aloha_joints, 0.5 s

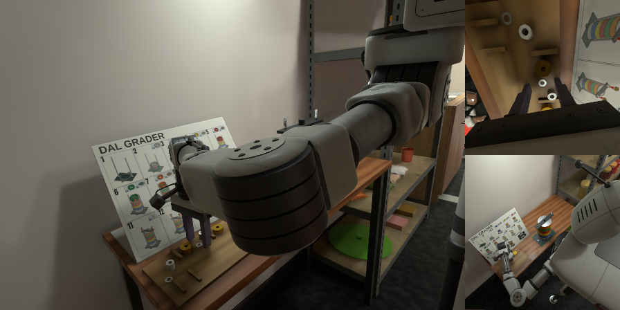R joints -87 83 101 118 -79 -84 55, 614 191 28, -1 1 -100, 100 3 -1, 46. Torso joints 625. Base. Camera 175 540 407, 63 -72 -30, -77 -63 -9
[-1.510, 1.457, 1.761, 2.061, -1.377, -1.467, 0.968, 0.42, 0.625, 0.000, 0.000, 0.000]

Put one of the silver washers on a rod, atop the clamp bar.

[-1.509, 1.443, 1.779, 2.054, -1.355, -1.456, 0.970, 0.08, 0.625, 0.000, 0.000, 0.000]
